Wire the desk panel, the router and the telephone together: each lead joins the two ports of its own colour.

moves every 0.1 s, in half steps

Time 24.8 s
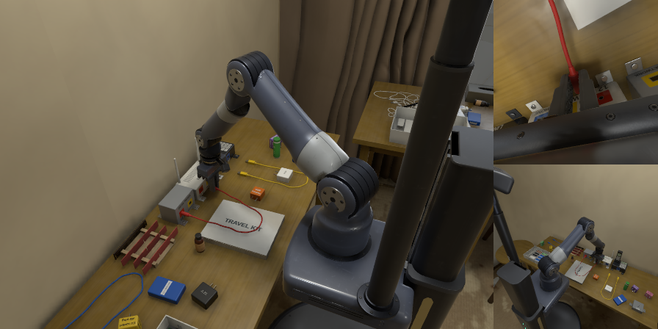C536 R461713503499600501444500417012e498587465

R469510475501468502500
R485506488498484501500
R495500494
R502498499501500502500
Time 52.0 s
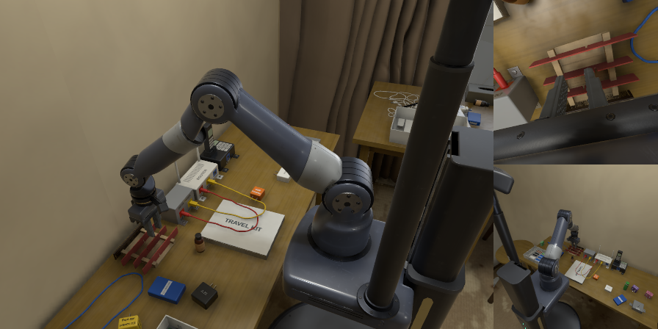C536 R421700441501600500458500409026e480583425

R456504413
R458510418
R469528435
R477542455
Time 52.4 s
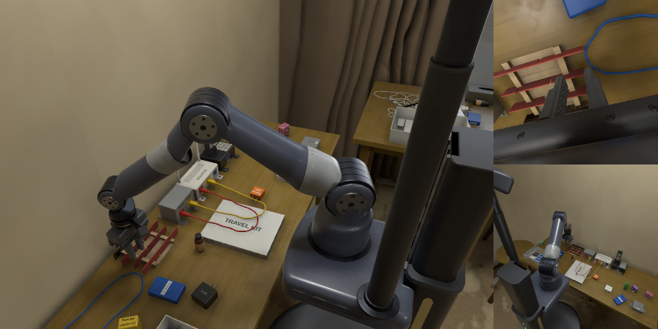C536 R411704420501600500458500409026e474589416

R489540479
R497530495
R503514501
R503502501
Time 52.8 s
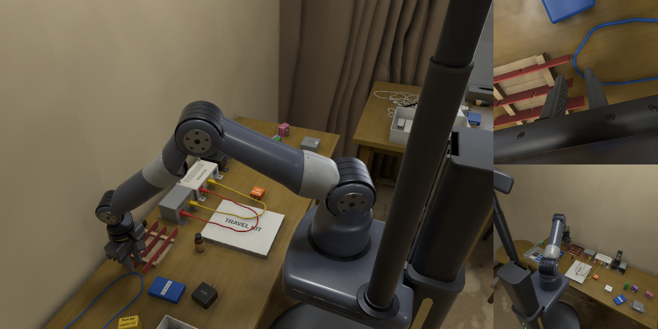C536 R409711417501600500458500409026e471595414

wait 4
R504498503
hold
hold
hold
R503500501
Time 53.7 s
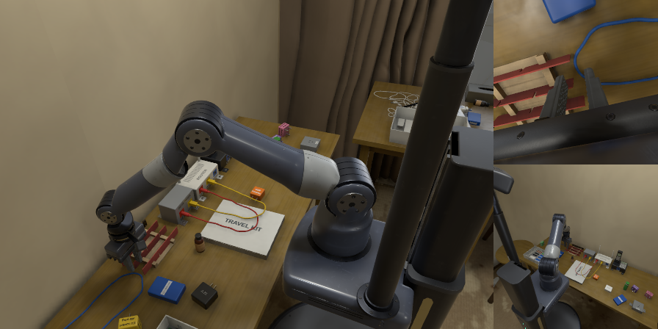C536 R409711418501600500458500409026e471594414

R503506501
R503510501
R503508501
R503508501
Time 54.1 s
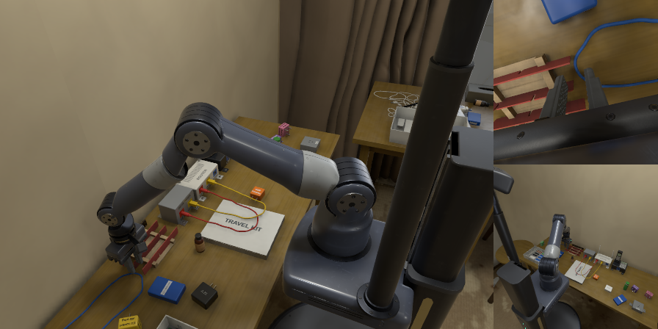C536 R409713418501600500458500409026e471596414

R503510501500502500500
R502510499
R502508499
R503508501
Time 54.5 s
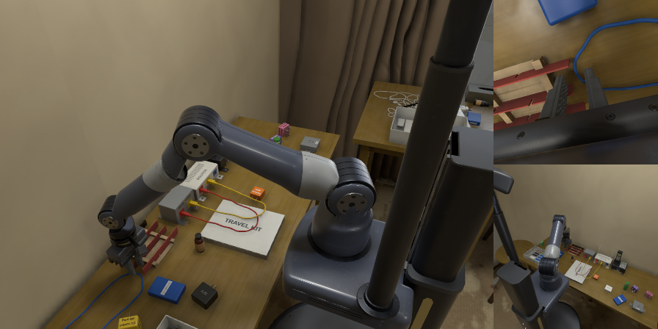C536 R409715417501600500457500410026e470598414

R503510501
R503510501
R503508501
R503508501
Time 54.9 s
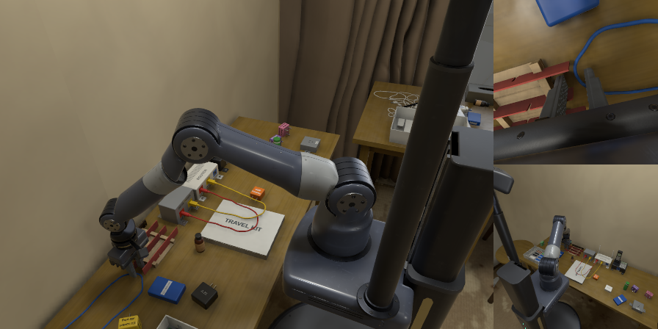C536 R409718418501600500457500410026e469599414

R503510501
R502510499500502500500
R502510499
R503508501
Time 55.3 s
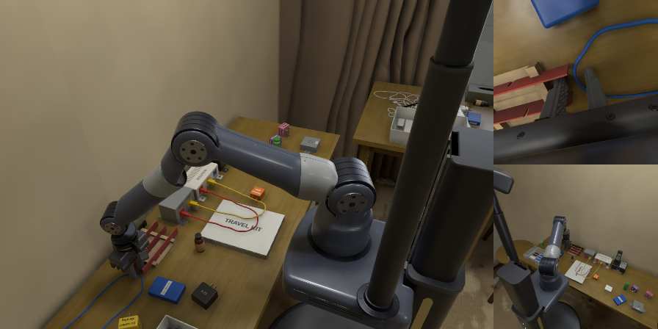C536 R409720417501600500456500410026e468601414

R503508501
R503510501
R503510501
R503498501
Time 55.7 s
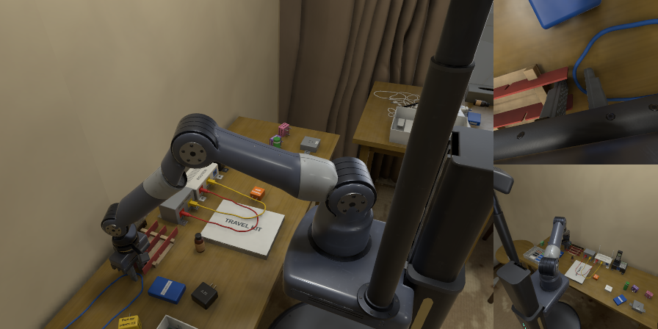C536 R409722417501600500456500410026e468602414

hold
hold
hold
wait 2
R503498501500500500474
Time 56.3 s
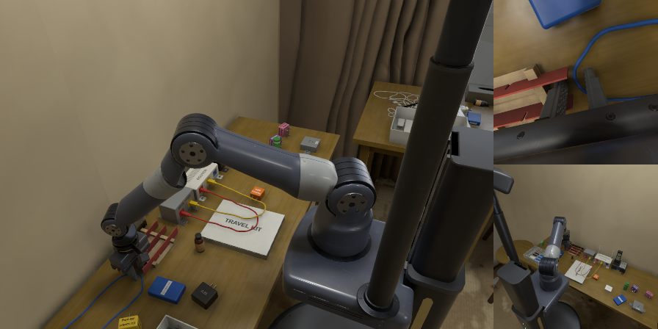C536 R409722417501600500456500410026e468602414

hold
hold
hold
hold
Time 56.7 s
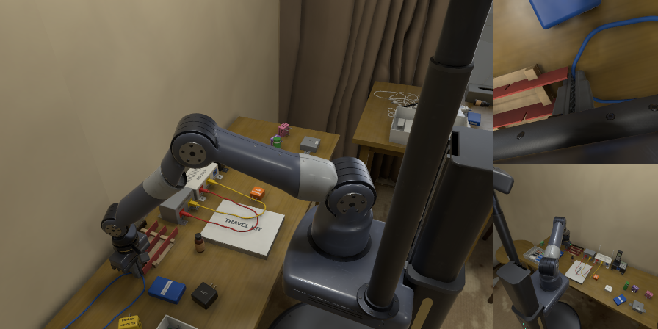C536 R409722417501600500456500410004e468602414

hold
R503494501
R502480499
R500458500499500503500
R499428498
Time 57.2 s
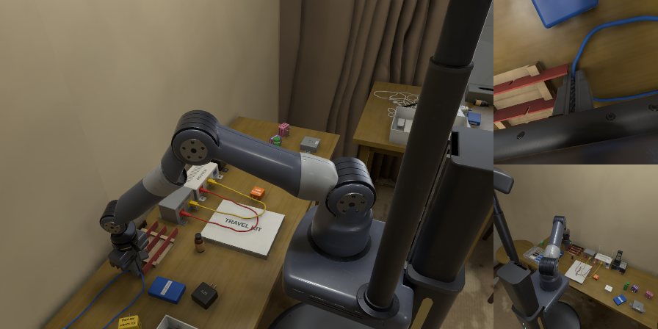C536 R409718417500600500456500410004e469599414

R498404496500500500500
R495392494
R491392491
R487390487
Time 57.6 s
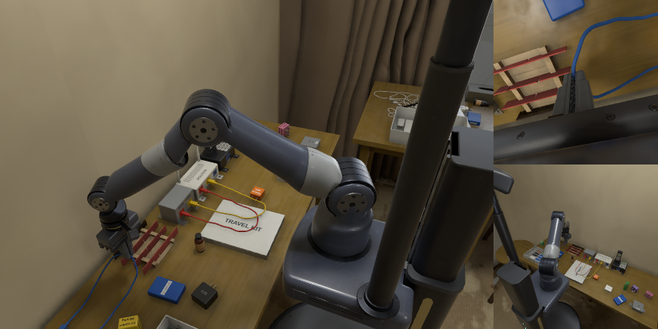C536 R407695416500600500456500410004e476586413

R482392482
R475394477
R470400472
R461408464
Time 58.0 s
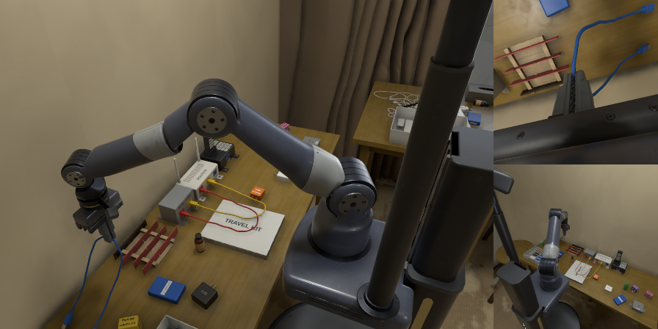C536 R402675412500600500457500410004e480581411

R456414457
R464414460
R482410469
R504400482
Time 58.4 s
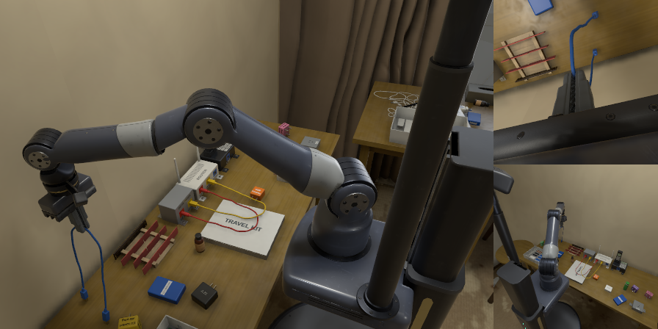C536 R393653402500600500457500410004e478584407

R524396494
R532402502
R533414503
R526438503
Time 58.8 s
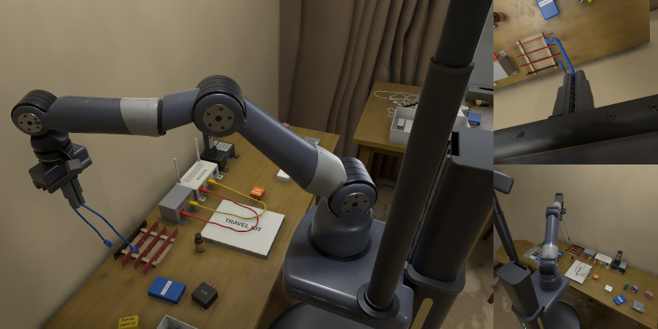C536 R398634401500600500457500410004e484577407

R517458503
R510480502
hold
hold
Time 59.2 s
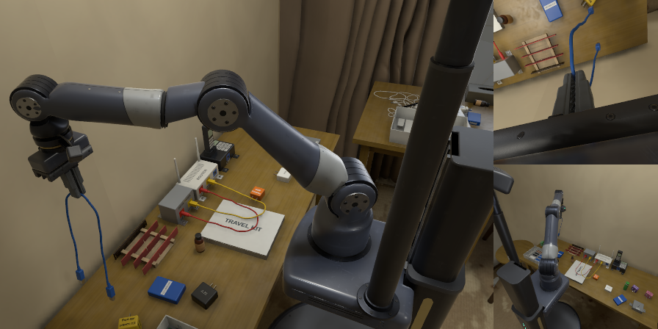C536 R400627402500600500457500410004e485575407

R503498501
R504498504500502500500
R507498510500504500500
R513498520500508500500
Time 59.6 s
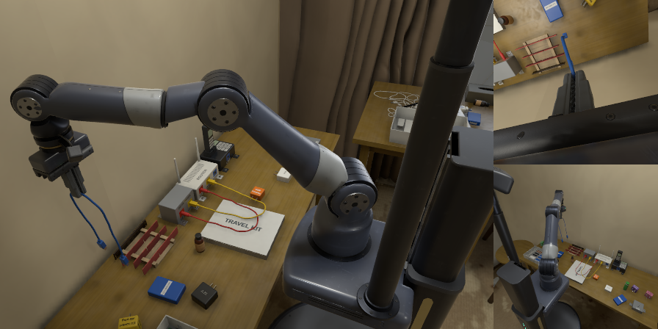C536 R401627402501600500456500410004e485575407

R520498530501512502500
R525496541501514502500
R532496553500518500500
R537498564500524500500
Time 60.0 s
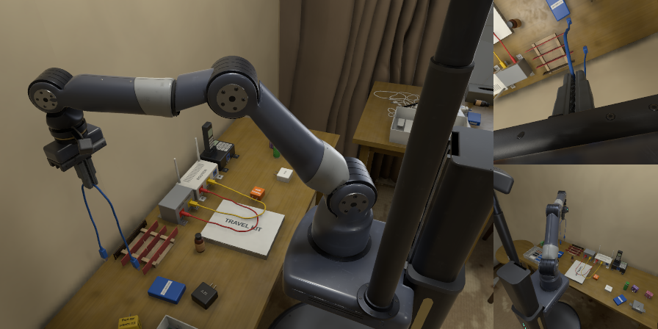C536 R406627411500600500446500416004e491569411

R542498575500528500500
R551498586500530500500
R557498599500534500500
R561498606500536500500
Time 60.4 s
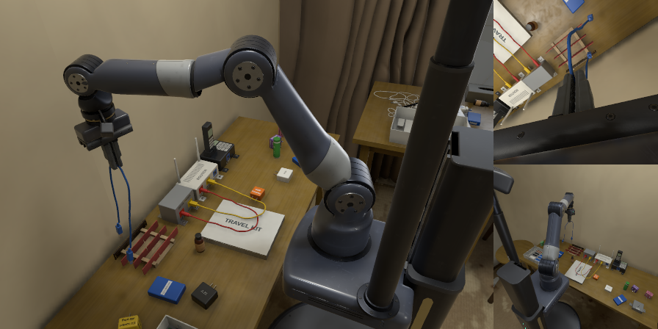C536 R416627430500600500428500431004e500562418

R561498608500536500500
R559498607500536500500
R560496609502536499500
R561498608502536499500
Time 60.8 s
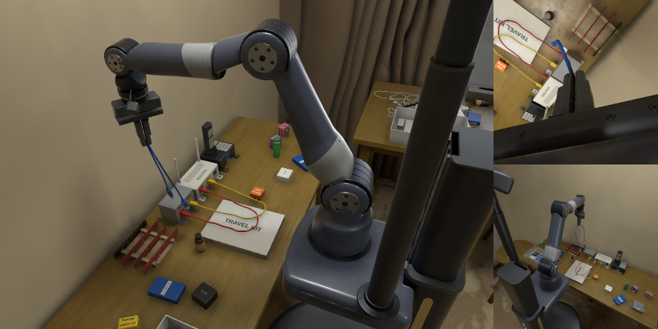C536 R427627451500600499413499451004e509557426

R561498608500536500500
R561498608500536500500
R561498608502536499500
R561498606502536499500
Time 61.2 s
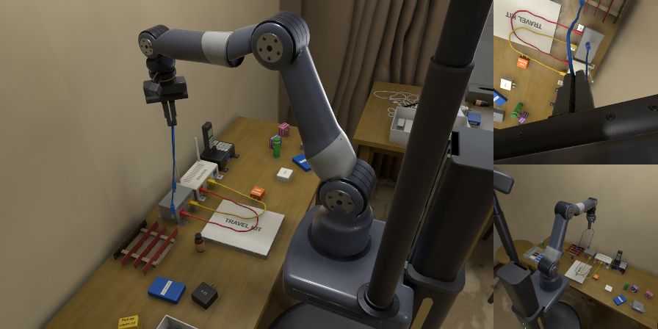C536 R442627478500600499402500480004e515556434

R560498609502536499500
R560498609502536499500
R561498608500536500500
R561500606500536500500
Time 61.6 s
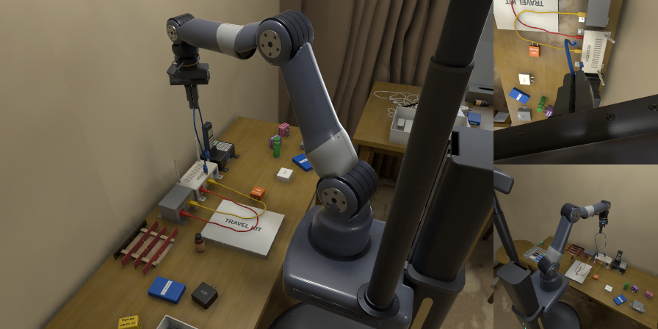C536 R454627499500600500400500505004e517559444

R557498603502536499500
R555498600502536499500
R552500590503534501500
R546500578501528502500
